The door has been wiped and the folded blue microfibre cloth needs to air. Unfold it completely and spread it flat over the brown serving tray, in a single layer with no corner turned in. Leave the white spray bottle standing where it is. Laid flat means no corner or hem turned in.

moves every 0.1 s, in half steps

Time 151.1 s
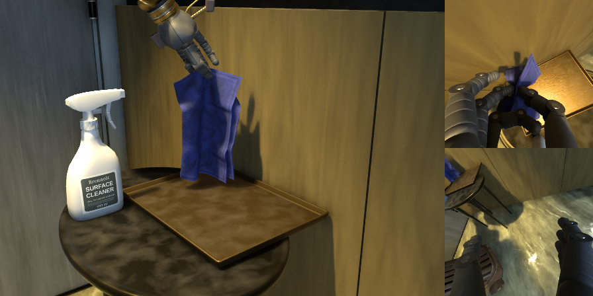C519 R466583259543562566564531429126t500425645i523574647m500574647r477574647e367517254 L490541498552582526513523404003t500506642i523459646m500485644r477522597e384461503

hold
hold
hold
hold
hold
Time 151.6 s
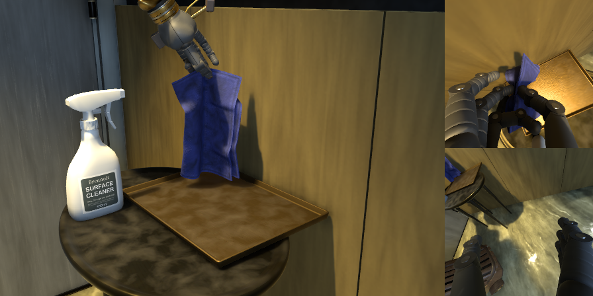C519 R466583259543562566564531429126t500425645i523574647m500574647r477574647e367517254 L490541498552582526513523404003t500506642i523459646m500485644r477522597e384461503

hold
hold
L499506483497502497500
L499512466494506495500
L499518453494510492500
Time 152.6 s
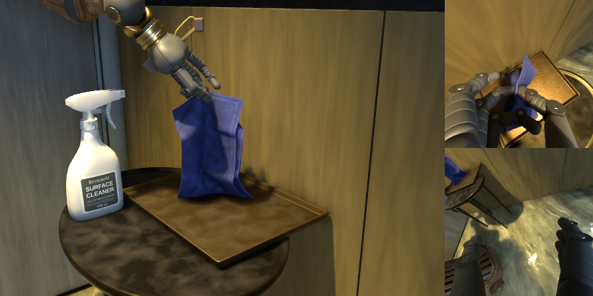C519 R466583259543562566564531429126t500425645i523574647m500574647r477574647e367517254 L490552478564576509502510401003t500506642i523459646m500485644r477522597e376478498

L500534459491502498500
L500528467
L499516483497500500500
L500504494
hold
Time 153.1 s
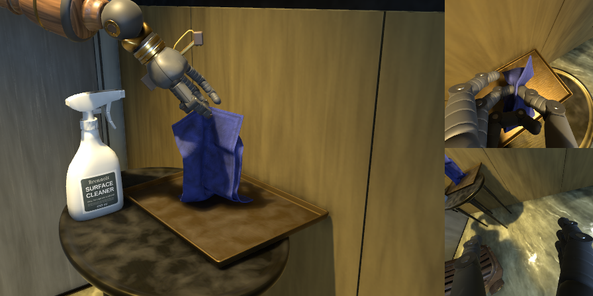C519 R466583259543562566563531429126t500425645i523574647m500574647r477574647e367517254 L490557472564576506502506400003t500506642i523459646m500486644r477522597e373490491

hold
hold
hold
hold
hold
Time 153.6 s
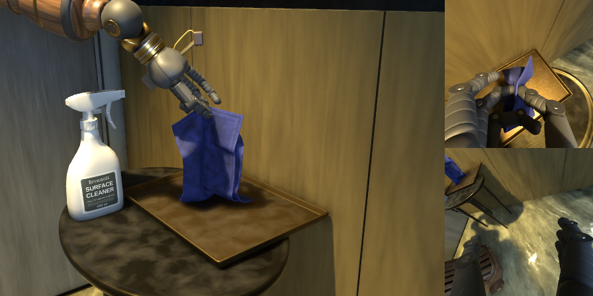C519 R466583259543561566564531429126t500425645i523574647m500574647r477574647e367517254 L490557472564576506502506400003t500506642i523459646m500486644r477522597e373490491

hold
hold
hold
hold
hold
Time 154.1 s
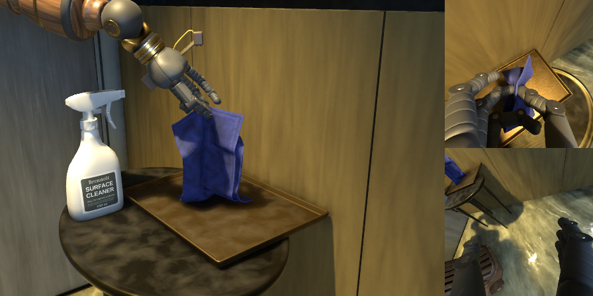C519 R466583259543561566564531429126t500425645i523574647m500574647r477574647e367517254 L490557472564576506502506400003t500506642i523459646m500486644r477522597e373490491

hold
hold
hold
hold
hold
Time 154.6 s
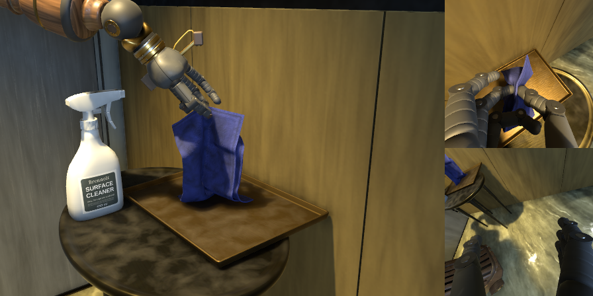C519 R466583259543562566564531429126t500425645i523574647m500574647r477574647e367517254 L490557472564576506502506400003t500506642i523459646m500486644r477522597e373490491

hold
hold
hold
hold
hold
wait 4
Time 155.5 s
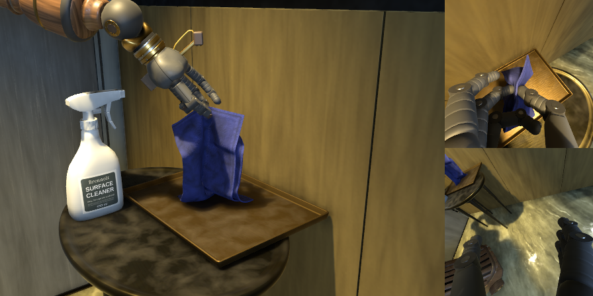C519 R466583259543562566564531429126t500425645i523574647m500574647r477574647e367517254 L490557472564576506502506400003t500506642i523459646m500486644r477522597e373490491

hold
hold
L500512489
L500530476
L501544463501500499500
L499554453
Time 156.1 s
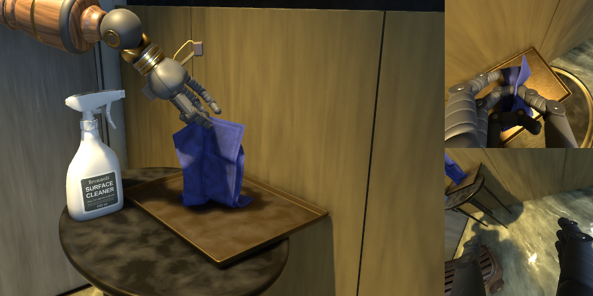C519 R466583259543562566564531429126t500425645i523574647m500574647r477574647e367517254 L490561469564576506502506400003t500506642i523459646m500486644r477522597e371500483

L499558448
L500558446
L502558448
L501560449
L502560450
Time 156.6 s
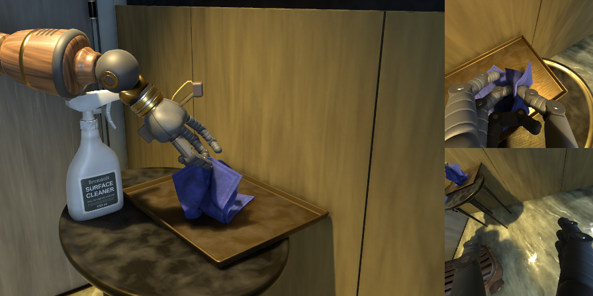C519 R466583259543562566563531429126t500425645i523574647m500574647r477574647e367517254 L491578454565576506502507400003t500506642i523459646m500486644r477522597e370518462

L499562453
L499564456
L500566459
L500556465
L500546470
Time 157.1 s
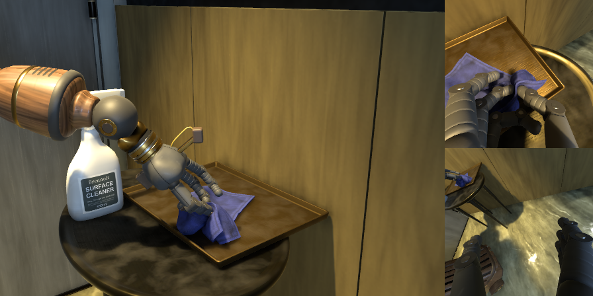C519 R466583259543562566563531429126t500425645i523574647m500574647r477574647e367517254 L491597441565576506502507400003t500506642i523459646m500485644r477522597e372525444

L499534477
L499524483
L500512492
hold
L500500500
hold
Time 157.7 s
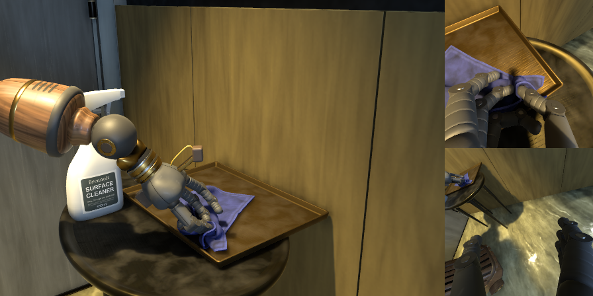C519 R466583259543562566564531429126t500425645i523574647m500574647r477574647e367517254 L491603437565576506502507400003t500506642i523459646m500485644r477522597e374527439

L499496501
L496480504500502500500
L493460510
L488442513500504500500
L485432511500506500500
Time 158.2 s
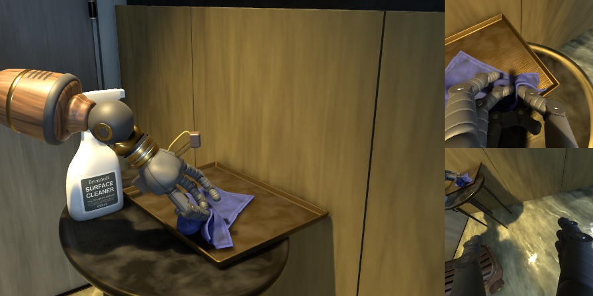C519 R466583259543561566564531429126t500425645i523574647m500574647r477574647e367517254 L489595439565576505500507400003t500506642i523459646m500485644r477522597e370525444

L477444495500510500500
L469466477500512500500
L471504460500512500500
L479536451500512500500
L487552458500508500500
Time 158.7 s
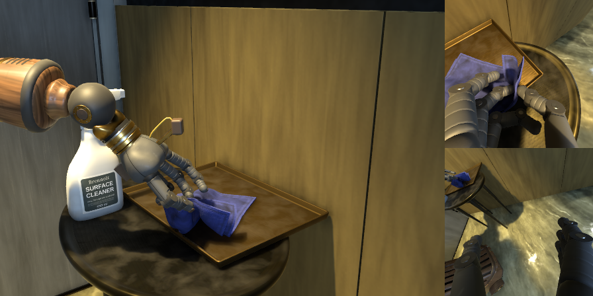C519 R466583259543561566564531429126t500425645i523574647m500574647r477574647e367517254 L483591432565576499490507401003t500506642i523459646m500486644r477522597e363525445

L492554471500504500500
L495544482
L498530487
L500516494
hold
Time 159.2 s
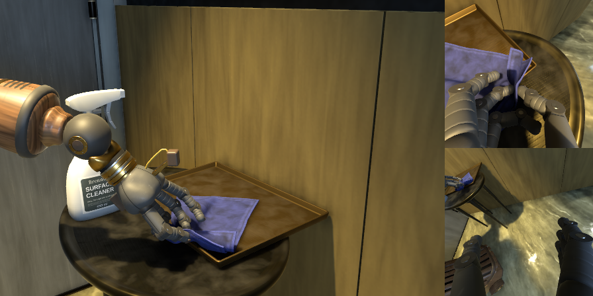C519 R466583259543562566564531429126t500425645i523574647m500574647r477574647e367517254 L481601427565576498488507401003t500506642i523459646m500486644r477522597e364527437

hold
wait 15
Lt500512503
Lt500515503
Lt500515503
Lt500515501m500511495
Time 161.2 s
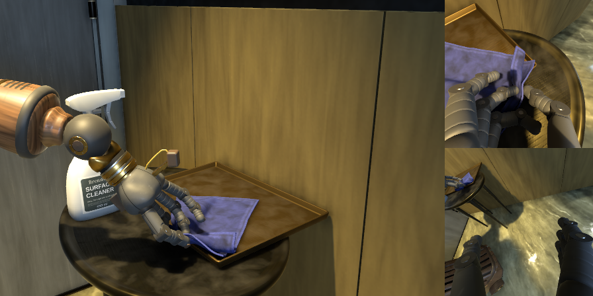C519 R466583259543561566564531429126t500425645i523574647m500574647r477574647e367517254 L481601427565576498488507401005t500516644i523459646m500493641r477522597e364527437

Lt500515500m500510496
Lt500512500m500509496
hold
hold
hold
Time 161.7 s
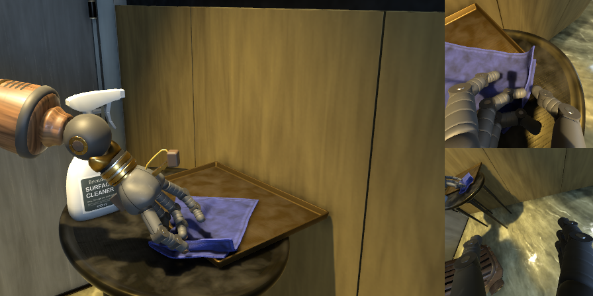C519 R466583259543561566564531429126t500425645i523574647m500574647r477574647e367517254 L481601427565576498488507401009t500532645i523459646m500505636r477522597e364527437

hold
hold
L508504485
L519508471500502500500
L524496462
L525482461
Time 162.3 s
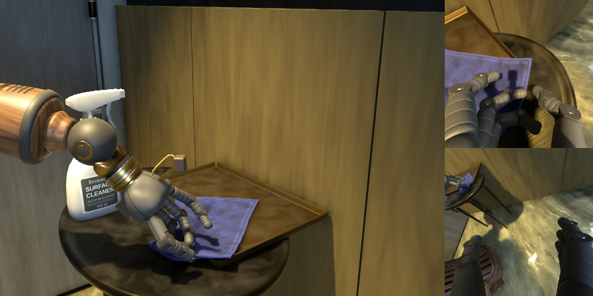C519 R466583259543562566563531429126t500425645i523574647m500574647r477574647e367517254 L485601420565576497487507401009t500532645i523459646m500505636r477522597e367528433

L519470471
L511466483
L503478494
hold
hold
hold
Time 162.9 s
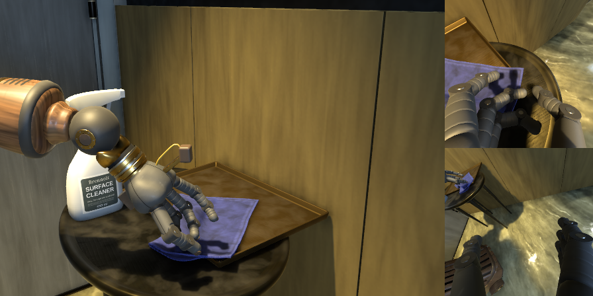C519 R466583259543562566563531429126t500425645i523574647m500574647r477574647e367517254 L487596417565576497487507401009t500532645i523459646m500505636r477522597e368529430

Lt500521500i500488500m500488506
hold
Lt500519500i500489500m500488506
Lt500512499m500488505
Lm500487505
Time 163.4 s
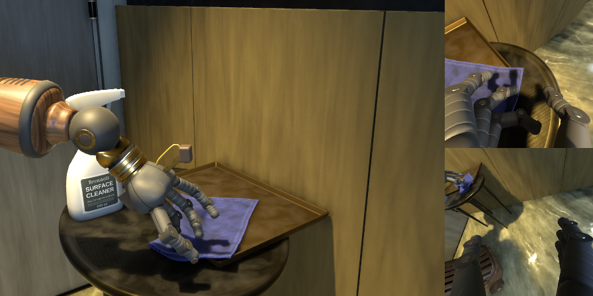C519 R466583259543561566564531429126t500425645i523574647m500574647r477574647e367517254 L487596417565576497487507401046t500553645i523447647m500490644r477522597e368529430

Lm500487504
Li500499500m500487504
Lt500501500m500487503
Lm500486502
Lm500487502
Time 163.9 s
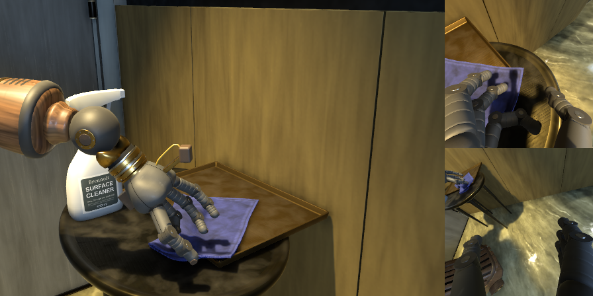C519 R466583259543561566564531429126t500425645i523574647m500574647r477574647e367517254 L487596417565576497487507401068t500556645i523446647m500470649r477522597e368529430

Lm500488501
Lm500489500
L501498501500498500500m500490499
L511498515500494500500m500491499
L520498532500488500500m500491498
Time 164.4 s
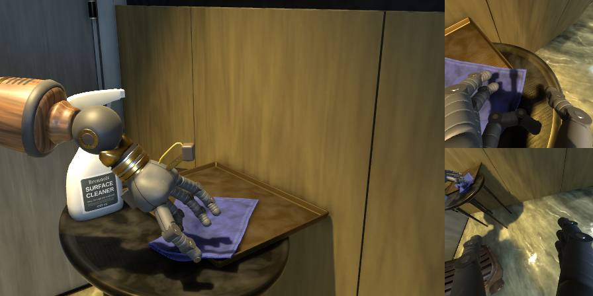C519 R466583259543561566564531429126t500425645i523574647m500574647r477574647e367517254 L489595419565576499491507401083t500556645i523446647m500455649r477522597e368529430

L532496557500476500500m500491498
L540492575499464501500m500492498
L533488576496454504500
L519486569493446505500
L501490558493442505500
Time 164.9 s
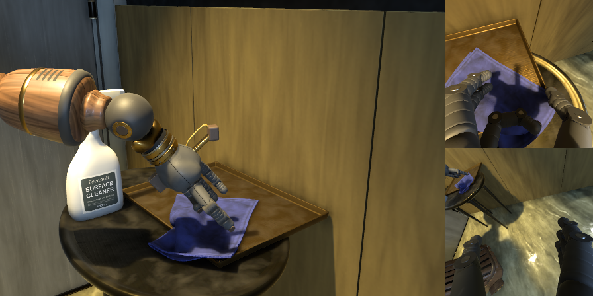C519 R466583259543562566563531429126t500425645i523574647m500574647r477574647e367517254 L497593437560578519525504403092t500556645i523446647m500446647r477522597e379528435

L488496549492440506500
L481508545490440505500
L480520549492442503500
L481530553493448505500
L485534552494456503500
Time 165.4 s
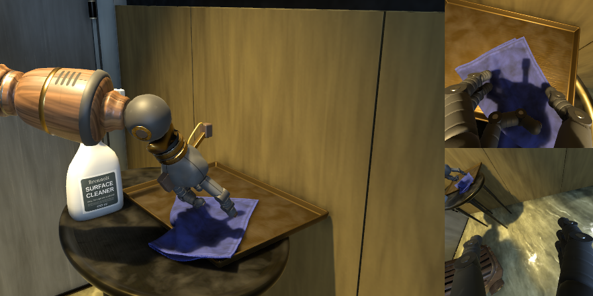C519 R466583259543562566563531429126t500425645i523574647m500574647r477574647e367517254 L491598453538583541575499434092t500556645i523446647m500446647r477522597e386527435

L490530534497472500500
L495526517500486500500
L497524506
L499520501
L500512500
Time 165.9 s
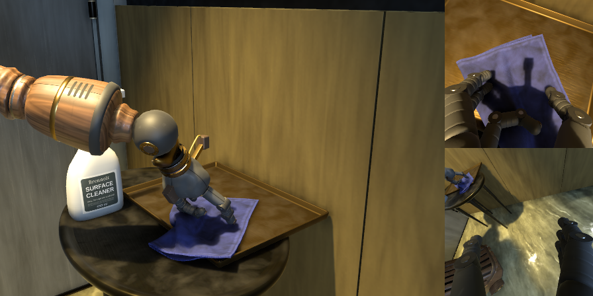C519 R466583259543561566563531429126t500425645i523574647m500574647r477574647e367517254 L490605457533583544581499441092t500556645i523446647m500446647r477522597e391526434

hold
hold
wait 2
L500502500
L500504500
L500504500
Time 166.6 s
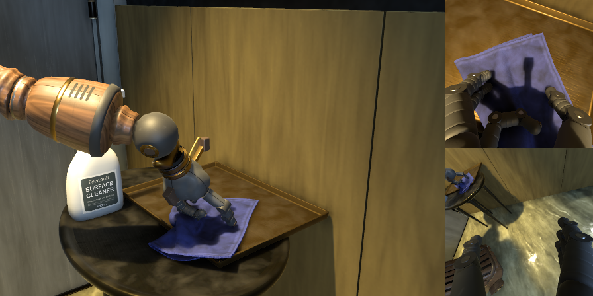C519 R466583259543561566564531429126t500425645i523574647m500574647r477574647e367517254 L490606457533583544581499441093t500556645i523446647m500446647r477522597e391526434

L503504500500506500500
L506506500500518500500
L510506501500528500500
L516504504500534500500
L524504506500538500500
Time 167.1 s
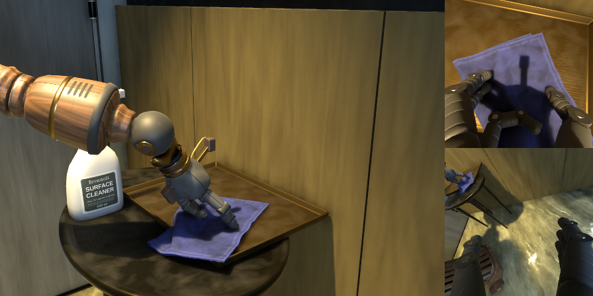C519 R465583259543561566564531429126t500425645i523574647m500574647r477574647e367517254 L493606457541583538569499428094t500556645i523446647m500445646r477522597e389526437

L530504509500538500500
L535502513501536501500
L542502517501536501500
L546502521499536501500
L546500523499536501500
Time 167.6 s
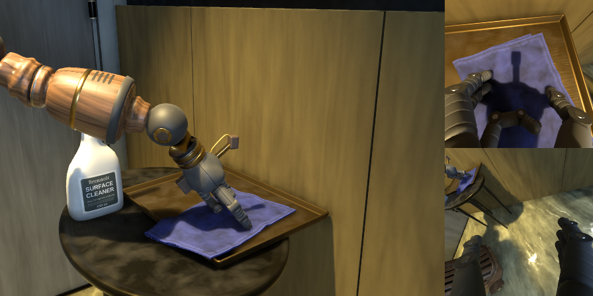C519 R466583259543561566564531429126t500425645i523574647m500574647r477574647e367517254 L504605460551583521537500407094t500556645i523446647m500445646r477522597e395523442

L546502523500532500500
L543502521501526499500
L530502517500518500500
hold
L503502503500502500500
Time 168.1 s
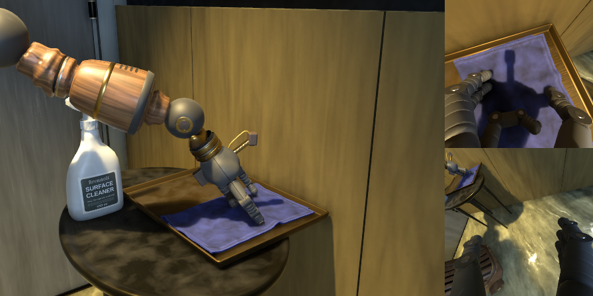C519 R466583259543561566564531429126t500425645i523574647m500574647r477574647e367517254 L512605464554583512521500402094t500556645i523446647m500445646r477522597e405518445

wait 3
L500504500
L497506503
L495504506
L496504507
hold
